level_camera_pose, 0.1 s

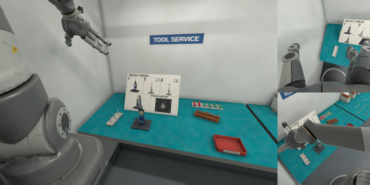R -288 67 746, -7 73 68, 98 19 -10, 152, tips 0 -92 176, 30 122 159, 0 90 178, -30 122 159. Base. Camera 590, -2 43 90, 100 5 0
R428517437493573568598519490152t500500500i500500500m500500500r500500500 B500500500

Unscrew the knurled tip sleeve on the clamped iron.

R435524435496575566597517486137t500512500i500502498m500488500r500502498
